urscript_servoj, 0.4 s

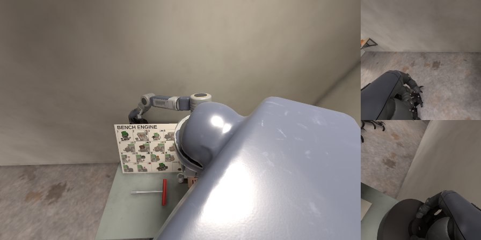R joints 66 70 -96 61 93 -42 -31, 574 -415 111, 0 -1 -100, 94 33 0, 30, tips 15 25 124, 21 69 126, 4 71 126, -13 64 121, -28 66 109. L joints 101 73 -37 109 95 -108 -7, 297 433 423, 0 -1 -100, -98 18 0, 44, tips 15 -6 120, 15 -88 122, 7 -44 74, -10 -40 66, -21 -39 59. Torso joints 609. Base. Head -62 47. Camera 69 -71 730, 31 -60 -73, -89 -46 0
servoj([1.1499, 1.2195, -1.6695, 1.0670, 1.6272, -0.7302, -0.5483]) # right
rq_move(176) # right
set_thumb([0.015, 0.025, 0.124]) # right
set_index([0.021, 0.069, 0.126]) # right
set_middle([0.004, 0.071, 0.126]) # right
set_ring([-0.013, 0.064, 0.121]) # right
set_little([-0.028, 0.066, 0.109]) # right
servoj([1.7695, 1.2718, -0.6513, 1.9107, 1.6639, -1.8873, -0.1194]) # left
rq_move(137) # left
set_thumb([0.015, -0.006, 0.120]) # left
set_index([0.015, -0.088, 0.122]) # left
set_middle([0.007, -0.044, 0.074]) # left
set_ring([-0.010, -0.040, 0.066]) # left
set_little([-0.021, -0.039, 0.059]) # left
set_torso([0.609])
set_base([0.000, 0.000, 0.0000])
set_head([-1.0907, 0.8205])

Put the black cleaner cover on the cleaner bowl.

servoj([1.1853, 1.3820, -1.6228, 1.1880, 1.6655, -0.8451, -0.4309]) # right
rq_move(214) # right
set_thumb([0.016, 0.031, 0.122]) # right
set_index([0.021, 0.066, 0.124]) # right
set_middle([0.004, 0.068, 0.125]) # right
set_ring([-0.013, 0.065, 0.121]) # right
set_little([-0.028, 0.067, 0.109]) # right
servoj([1.7698, 1.2701, -0.6522, 1.9111, 1.6627, -1.8868, -0.1203]) # left
set_index([0.015, -0.087, 0.121]) # left
set_middle([0.007, -0.043, 0.074]) # left
set_base([0.000, 0.000, 0.0002])
